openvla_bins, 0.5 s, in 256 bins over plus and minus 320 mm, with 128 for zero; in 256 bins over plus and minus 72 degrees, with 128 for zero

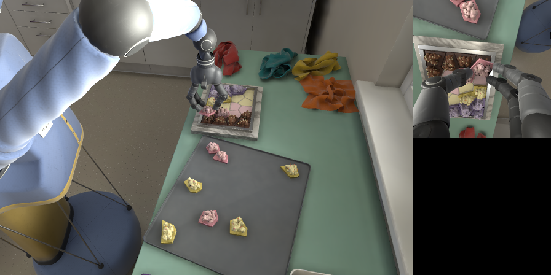R 3 -124 1127, 4 71 70, -99 -9 14, 35, tips 0 -32 176, 15 31 178, -15 20 178. Base. Camera 835, -3 -69 -73

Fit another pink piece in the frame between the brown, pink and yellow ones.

132 117 147 126 104 103 34 128 128 128 128 128 128 128 128 128 128 128 128
